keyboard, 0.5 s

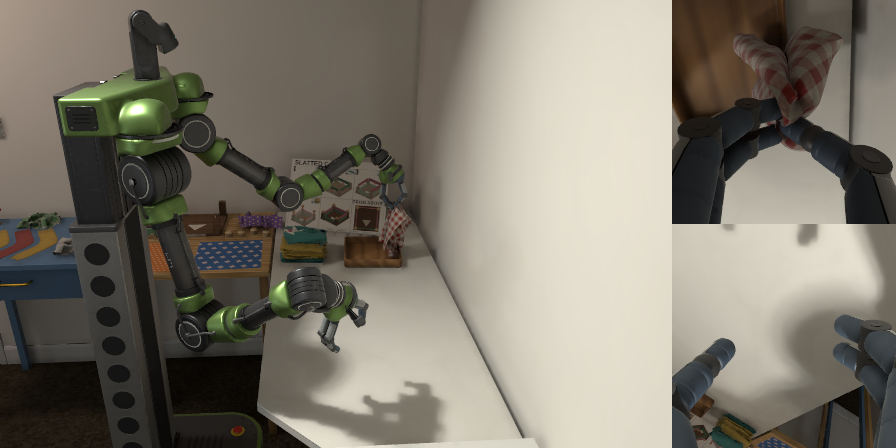R 23 741 1120, 15 93 34, -75 34 -58, 75, tips 0 -46 146, 12 45 147, -12 45 147. L 207 703 1881, 11 99 -2, 97 -11 -20, 0, tips 0 6 142, 12 -6 144, -12 -7 144. Base. Camera 914, 0 38 92, 100 0 0

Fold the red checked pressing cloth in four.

L> d6 f7 w15 q4
